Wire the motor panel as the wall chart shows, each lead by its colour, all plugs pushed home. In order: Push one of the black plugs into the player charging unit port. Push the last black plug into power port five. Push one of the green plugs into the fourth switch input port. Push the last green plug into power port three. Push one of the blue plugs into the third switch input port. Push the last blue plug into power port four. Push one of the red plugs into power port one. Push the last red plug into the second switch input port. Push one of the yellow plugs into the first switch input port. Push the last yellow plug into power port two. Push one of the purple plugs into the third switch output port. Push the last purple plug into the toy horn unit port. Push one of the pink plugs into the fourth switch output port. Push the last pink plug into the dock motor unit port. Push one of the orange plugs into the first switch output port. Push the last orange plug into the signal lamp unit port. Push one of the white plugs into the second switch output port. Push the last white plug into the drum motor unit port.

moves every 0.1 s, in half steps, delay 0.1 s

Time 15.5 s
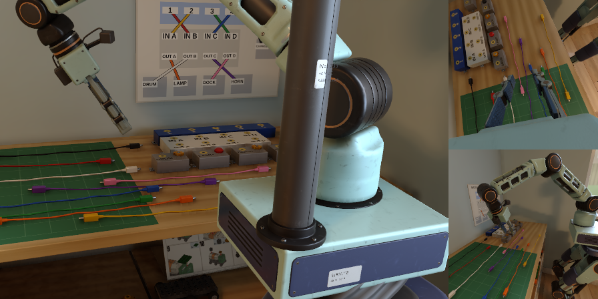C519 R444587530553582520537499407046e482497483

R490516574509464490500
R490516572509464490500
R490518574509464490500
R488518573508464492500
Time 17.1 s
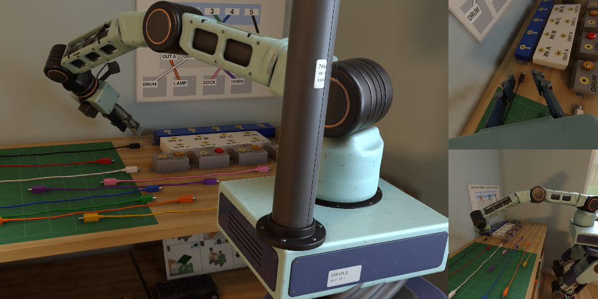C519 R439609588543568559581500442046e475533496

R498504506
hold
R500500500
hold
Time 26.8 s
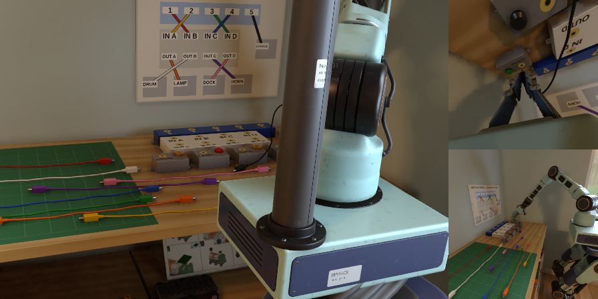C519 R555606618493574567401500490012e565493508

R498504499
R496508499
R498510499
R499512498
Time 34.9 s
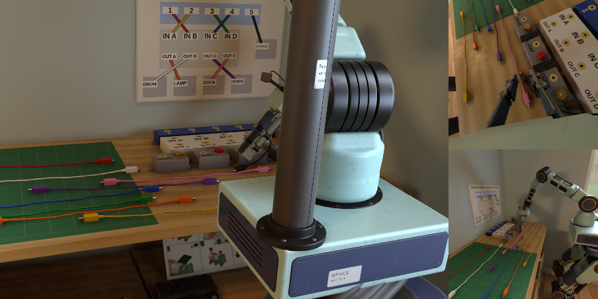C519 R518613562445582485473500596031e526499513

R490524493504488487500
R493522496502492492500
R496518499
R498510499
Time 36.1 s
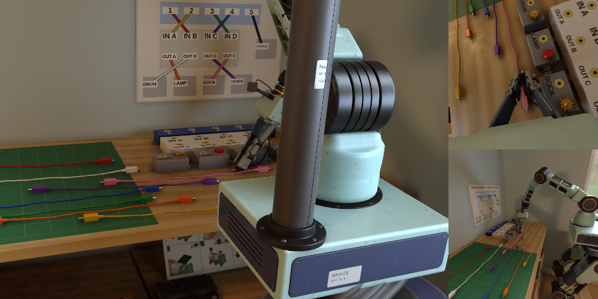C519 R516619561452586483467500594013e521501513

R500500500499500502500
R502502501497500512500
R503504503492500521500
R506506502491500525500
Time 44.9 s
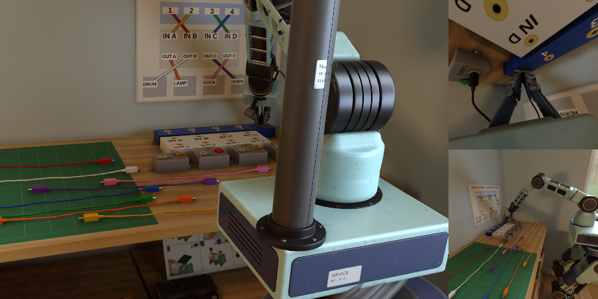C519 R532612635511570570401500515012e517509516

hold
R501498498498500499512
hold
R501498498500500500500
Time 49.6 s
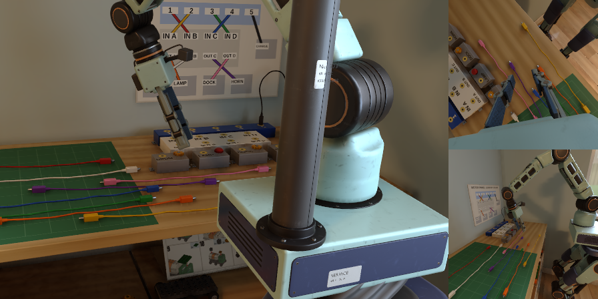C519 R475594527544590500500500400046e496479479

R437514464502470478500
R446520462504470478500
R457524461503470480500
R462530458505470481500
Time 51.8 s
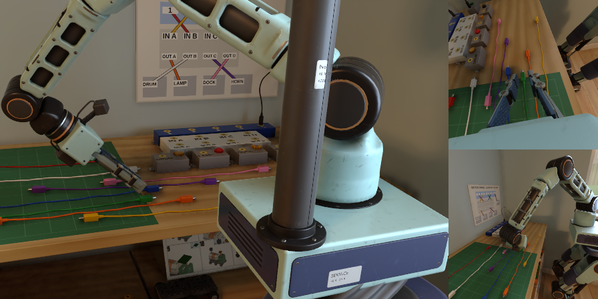C519 R455615508566568531543500410027e467504465

R510534509500506500500
R506526502
R502514501
R502512501
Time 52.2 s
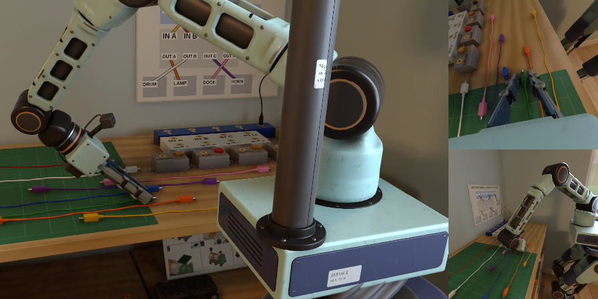C519 R457621509567568529539500408027e466508467

R502512501499500502473
R502510501
hold
hold
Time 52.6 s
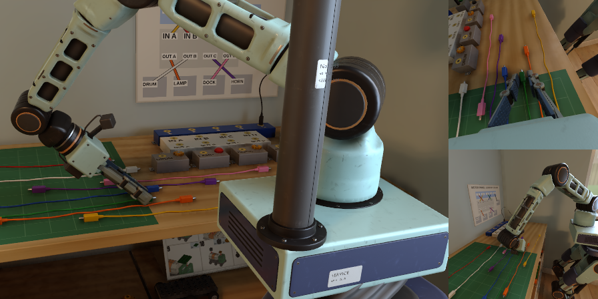C519 R458621509568568528539499408015e466508467

hold
hold
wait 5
R498506506
R498498506
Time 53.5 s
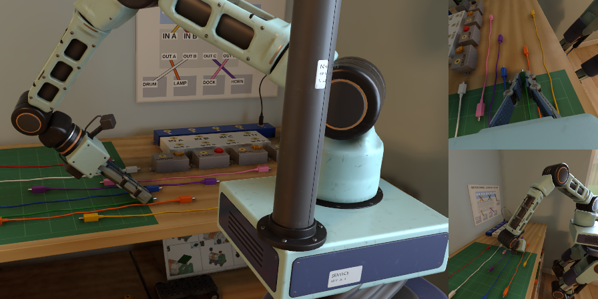C519 R458621509568568528539499408012e466508467

R501488504
R507470504502502501500
R513452504500506500500
R529440508498510501500
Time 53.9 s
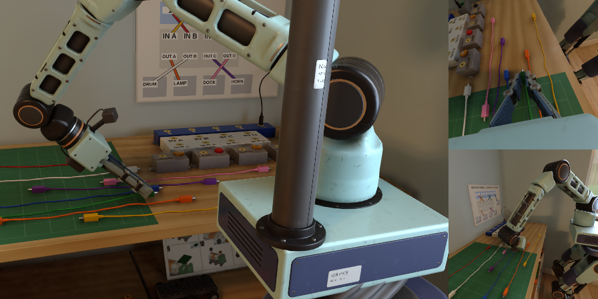C519 R459615510567569527537500407012e469503467

R542434512498516501500
R558432516499522504500
R569432519499526504500
R579432522499530504500
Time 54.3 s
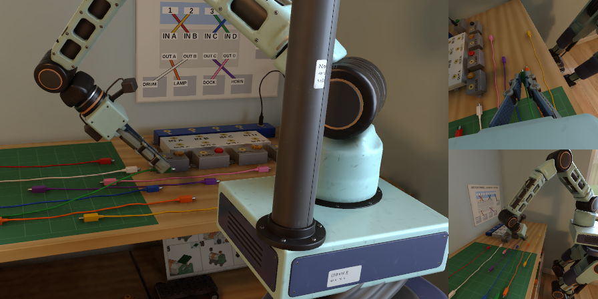C519 R471600513568571517523500403012e479489470

R581434523498530506500
R583434523498530508500
R583434523498530508500
R583434523499530510500
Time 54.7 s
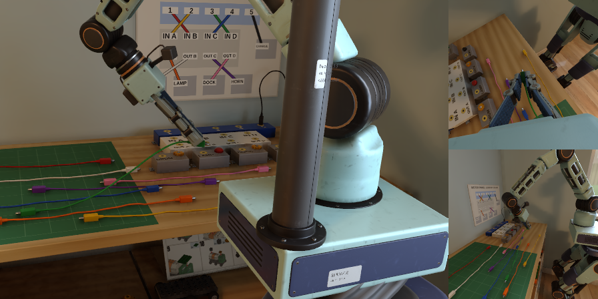C519 R490585518565576500501500400012e495477472

R581436523499528510500
R583440523501528511500
R584448526503528513500
R586458526503526513500
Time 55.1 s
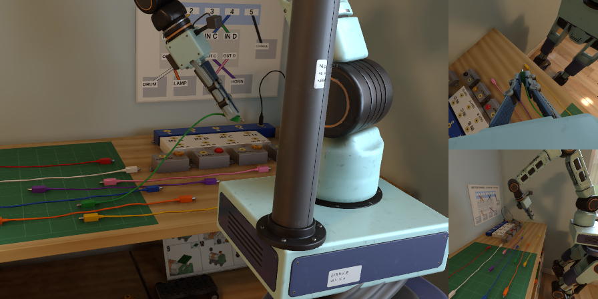C519 R508572523556582488479500402012e511467471

R590468527503526513500
R595480531506526516500
R597490531508524517500
R602496530510522517500
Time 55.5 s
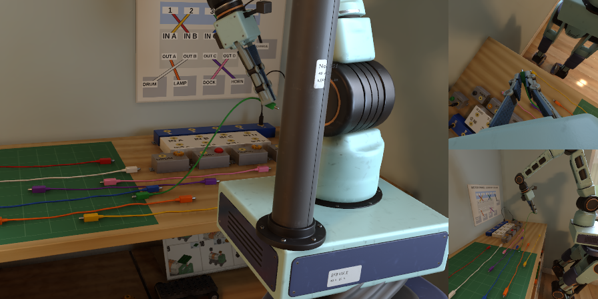C519 R529567530542589481460499408012e524463469

R599500532510520517500
R601500532511520520500
R601500532513520520500
R601500532514520518500
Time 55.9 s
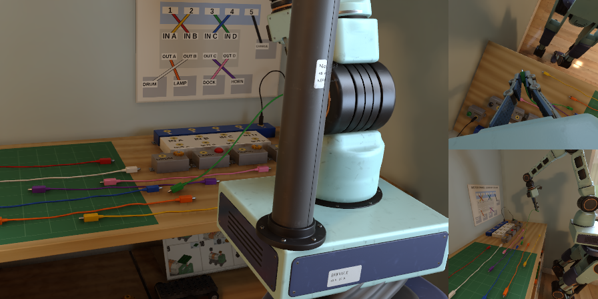C519 R552567537525595483446499416012e534461470

R599500534515518519500
R590502535517516519500
R577504538517516519500
R551508547517514519500
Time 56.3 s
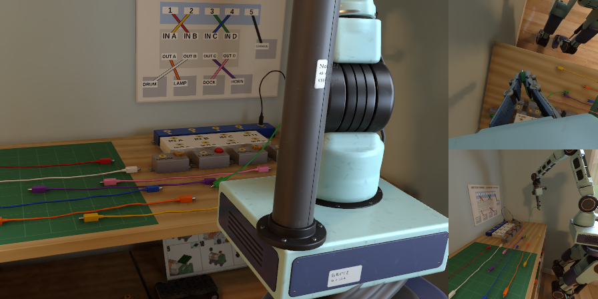C519 R572567544508599492435499424012e542462473

R522514556519514520500
R488522565522512519500
R461526572522512519500
R443530578522512519500e498516529
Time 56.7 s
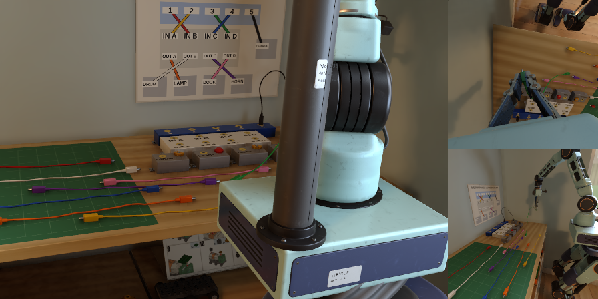C519 R571572558493600506428499430012e546465480

R434530579524510519500e496516528
R429530582523508521500
R430530580523508521500
R430532580526508520500
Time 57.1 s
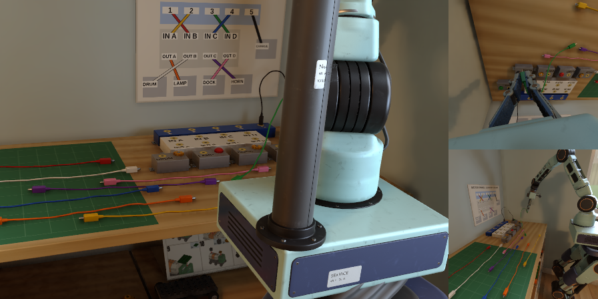C519 R557579576480595523424499435012e546470487

R428530578526506520500
R429530578526506520500
R430534578524506519500
R436538572522504517500
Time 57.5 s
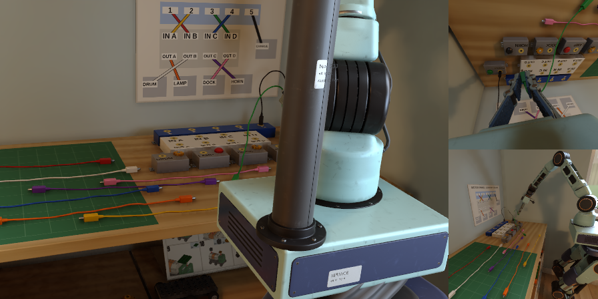C519 R542586594469586540421500439012e549475494

R441544562521504514500
R451552551516504511500
R458556540510502507500
R463554535507500504500
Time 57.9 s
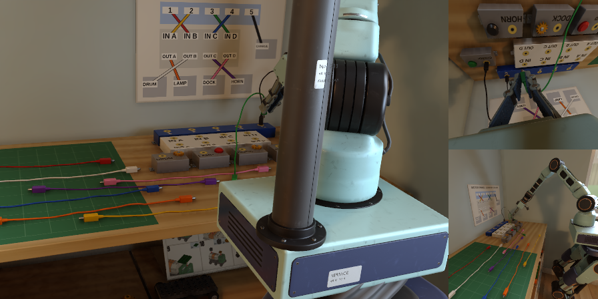C519 R532597605463578551419500441012e554485504

R467546530
R470536527
R473524522
R481512517
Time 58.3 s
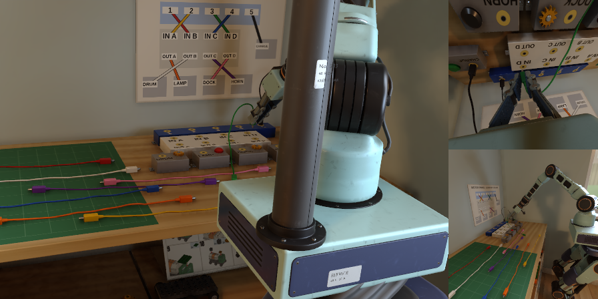C519 R526605612463577552419500441012e553492510

R486504513
R494502507e493504504
Re495502503
R498500499
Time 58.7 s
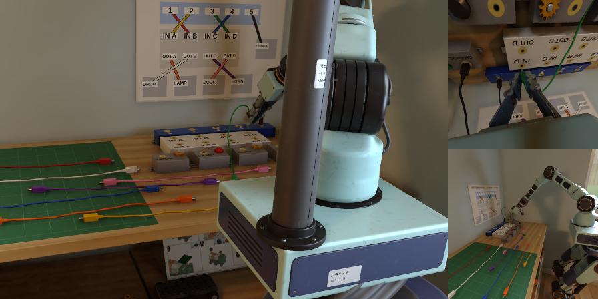C519 R524606614463577552419500441012e552494511

hold
hold
hold
R500504500501500502500
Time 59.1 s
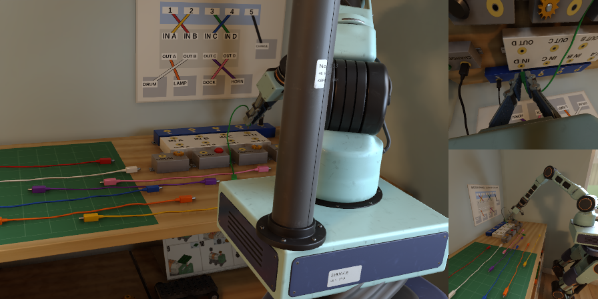C519 R524606613463577552419500441012e552494511

R500508500
R502512501
R502512501
R500512500
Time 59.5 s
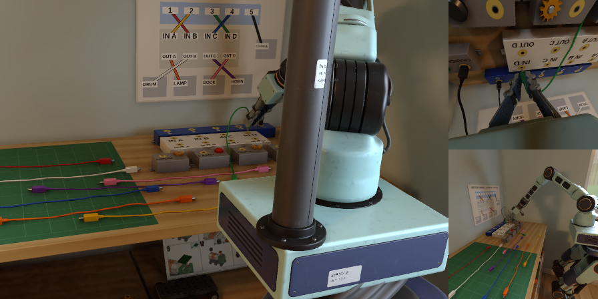C519 R524608614462576552419500441012e554495512

R500512500
R500510500
R500512500
R500516500
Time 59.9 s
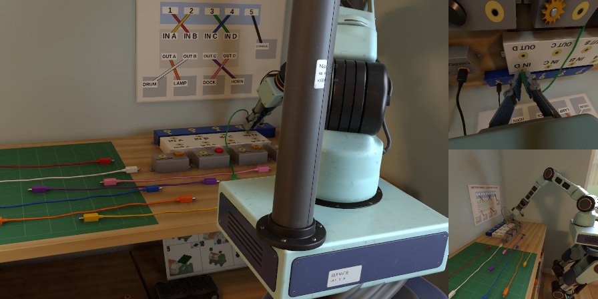C519 R524610614462576553419500441012e555497513

R500520500
R500526500
R499528502
R499530502
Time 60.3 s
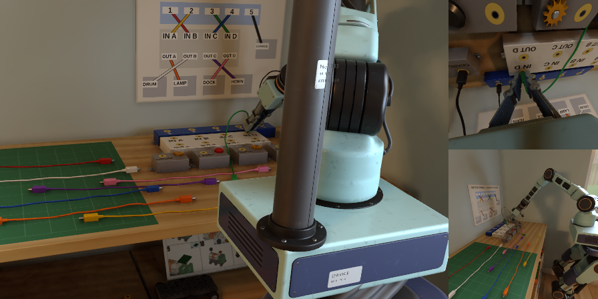C519 R524612614461575553419500441012e556498513

R499524502
hold
hold
R500516500
R500506500
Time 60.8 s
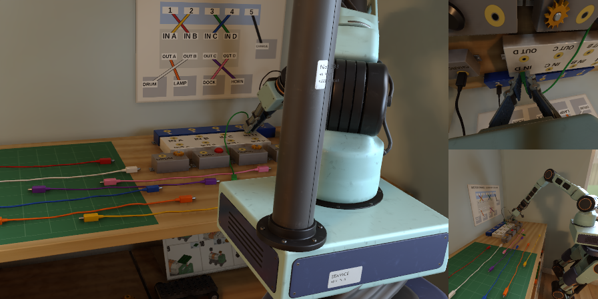C519 R524612614461575553419500441012e557498513

R500502500
R500498500
hold
hold
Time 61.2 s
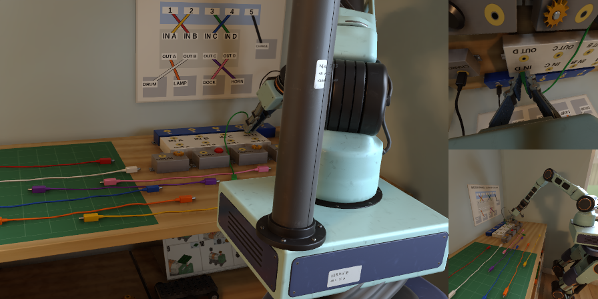C519 R524612614462576552419500441012e555498513

hold
R502498501500500500512
hold
hold
hold
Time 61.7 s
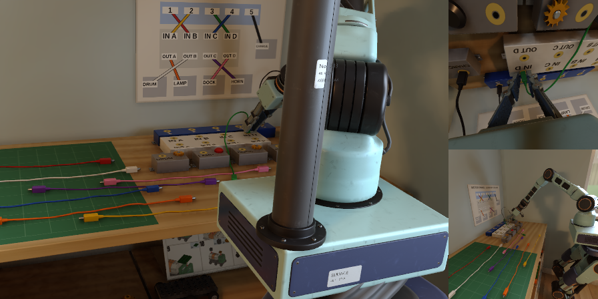C519 R524611614462576552419500441024e555497513

hold
R499500498
R501498498
R503492497
R506486493
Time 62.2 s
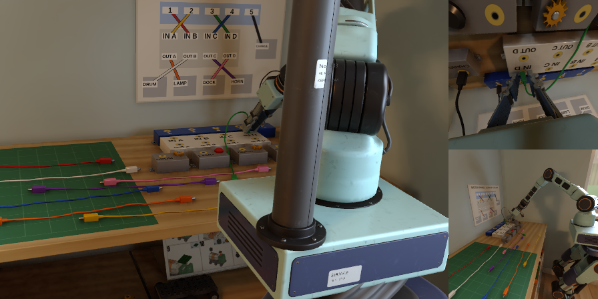C519 R524611613462576552419500441024e555497513

R510474488
R513464485498502499500
R514456479495504496500
R513450477491504493500e452454470
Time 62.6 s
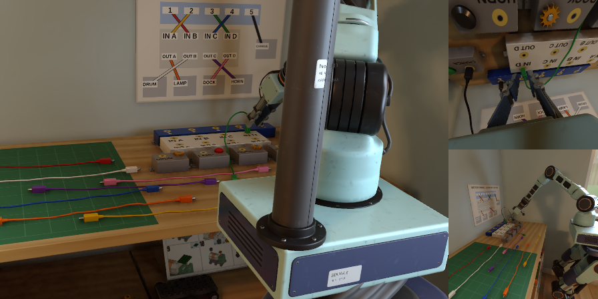C519 R527605610463577552419500442024e553490508

R514450473486508490500e430454468
R513454468480514488500
R512464458475518485500
R511474445471520484500
